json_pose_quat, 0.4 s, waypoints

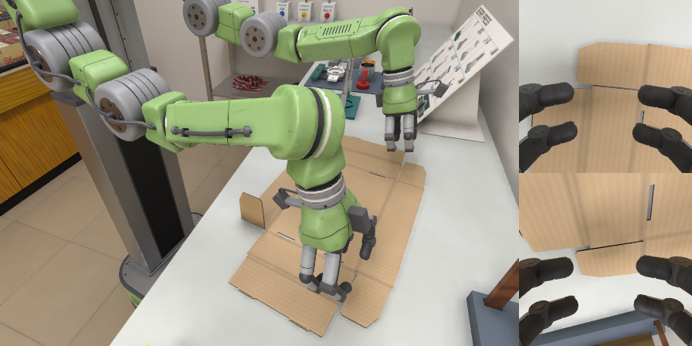R 673 -197 915, 31 6 -95, 10 99 10, 47, tips 19 -32 131, 18 31 130, -18 32 130, -18 -32 131. L 676 197 913, 31 -7 -95, 8 -99 10, 48, tips 18 32 130, 18 -32 131, -18 -31 131, -18 31 130. Base. Camera 715 -486 1319, -43 66 -62, 85 53 -3
{"right": {"position": [0.673, -0.197, 0.915], "rotation": [0.157, 0.056, 0.985, 0.040], "gripper": 0.047, "thumb": [0.019, -0.032, 0.131], "index": [0.018, 0.031, 0.130], "middle": [-0.018, 0.032, 0.130], "ring": [-0.018, -0.032, 0.131]}, "left": {"position": [0.676, 0.197, 0.913], "rotation": [0.043, 0.986, 0.046, 0.156], "gripper": 0.048, "thumb": [0.018, 0.032, 0.130], "index": [0.018, -0.032, 0.131], "middle": [-0.018, -0.031, 0.131], "ring": [-0.018, 0.031, 0.130]}, "base": [0.000, 0.000, 0.000]}

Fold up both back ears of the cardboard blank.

{"right": {"position": [0.727, -0.215, 0.885], "rotation": [0.212, 0.076, 0.974, 0.037], "thumb": [0.019, -0.031, 0.131], "index": [0.018, 0.031, 0.131], "ring": [-0.018, -0.031, 0.131]}, "left": {"position": [0.730, 0.213, 0.884], "rotation": [0.039, 0.974, 0.069, 0.214], "index": [0.018, -0.033, 0.131], "ring": [-0.018, 0.032, 0.130]}}
